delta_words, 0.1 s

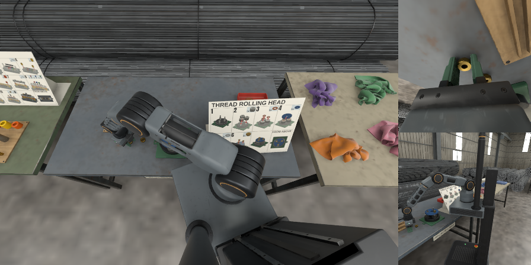R -378 783 349, 0 100 -1, 45 1 89, 25. Base. Head -20 63. Camera 800, 0 89 46, 100 0 0

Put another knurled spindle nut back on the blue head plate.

R right 3 up 15 away 1 ccw 2 close 25 B500500500 E500499
